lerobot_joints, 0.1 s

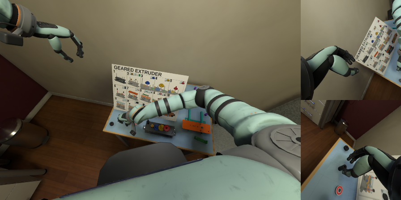R joints 55 24 -86 98 39 -57 63, 351 70 49, 0 0 -100, 56 83 0, 29, tips 13 19 105, 20 60 106, 6 60 105. L joints 90 77 -65 113 120 -71 30, 465 161 437, 1 0 -100, -66 75 -1, 20, tips 13 -23 105, 20 -56 105, 5 -56 105. Torso joints 303. Base. Head -13 54. Camera 98 -15 677, 51 -13 -85, -22 -98 2
{"right_j1.pos": 55.0, "right_j2.pos": 23.6, "right_j3.pos": -86.4, "right_j4.pos": 98.5, "right_j5.pos": 39.0, "right_j6.pos": -56.5, "right_j7.pos": 63.2, "right_grip.pos": 36, "right_thumb_x.pos": 12.7, "right_thumb_y.pos": 18.9, "right_thumb_z.pos": 104.7, "right_index_x.pos": 20.4, "right_index_y.pos": 60.0, "right_index_z.pos": 105.5, "right_middle_x.pos": 5.7, "right_middle_y.pos": 60.3, "right_middle_z.pos": 105.4, "left_j1.pos": 90.1, "left_j2.pos": 76.7, "left_j3.pos": -64.6, "left_j4.pos": 112.9, "left_j5.pos": 119.7, "left_j6.pos": -70.5, "left_j7.pos": 30.1, "left_grip.pos": 25, "left_thumb_x.pos": 12.7, "left_thumb_y.pos": -22.8, "left_thumb_z.pos": 104.6, "left_index_x.pos": 19.9, "left_index_y.pos": -55.8, "left_index_z.pos": 105.5, "left_middle_x.pos": 5.0, "left_middle_y.pos": -55.6, "left_middle_z.pos": 105.3, "t1.pos": 303.1, "forward.pos": 0.0, "left.pos": 0.0, "turn_left.pos": 0.0, "pan.pos": -12.7, "tilt.pos": 54.4}

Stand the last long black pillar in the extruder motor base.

{"right_j1.pos": 53.9, "right_j2.pos": 22.7, "right_j3.pos": -87.3, "right_j4.pos": 95.9, "right_j5.pos": 37.1, "right_j6.pos": -54.3, "right_j7.pos": 62.6, "right_grip.pos": 21, "right_thumb_x.pos": 12.7, "right_thumb_y.pos": 24.9, "right_thumb_z.pos": 104.7, "right_index_x.pos": 20.3, "right_index_y.pos": 54.1, "right_index_z.pos": 105.5, "right_middle_x.pos": 5.7, "right_middle_y.pos": 55.3, "right_middle_z.pos": 105.4, "left_j1.pos": 90.0, "left_j2.pos": 76.6, "left_j3.pos": -64.6, "left_j4.pos": 112.9, "left_j5.pos": 119.6, "left_j6.pos": -70.4, "left_j7.pos": 30.0, "left_grip.pos": 26, "left_thumb_x.pos": 12.8, "left_thumb_y.pos": -22.6, "left_thumb_z.pos": 104.6, "left_index_x.pos": 20.0, "left_index_y.pos": -56.0, "left_index_z.pos": 105.5, "left_middle_x.pos": 4.5, "left_middle_y.pos": -55.3, "left_middle_z.pos": 105.3, "t1.pos": 303.6, "forward.pos": 0.0, "left.pos": 0.1, "turn_left.pos": 0.0, "pan.pos": -12.7, "tilt.pos": 54.3}
